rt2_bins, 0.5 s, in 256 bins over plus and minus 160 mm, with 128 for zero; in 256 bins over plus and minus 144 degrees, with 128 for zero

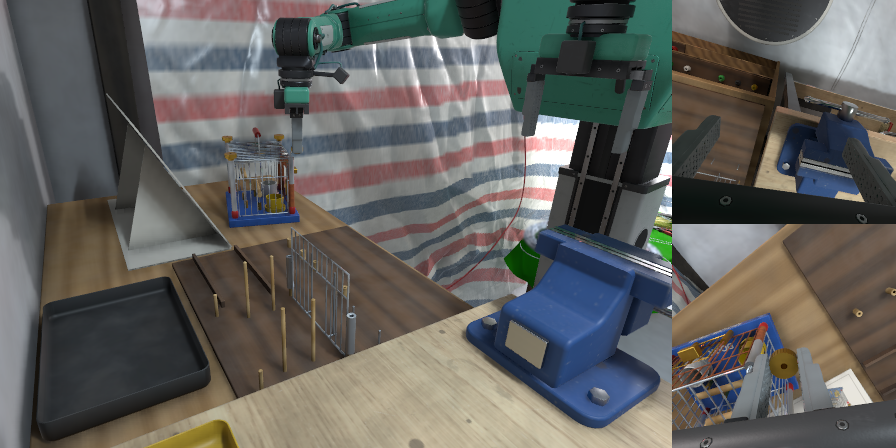R 441 -399 186, 0 0 -100, 51 86 0, 24. L 323 100 283, 0 0 -100, 0 100 0, 110. Base. Camera 911 373 387, -55 -74 -39, -81 59 2

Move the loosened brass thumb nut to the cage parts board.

0 137 176 72 128 128 78 223 128 128 128 128 128 128 0 128 128 128
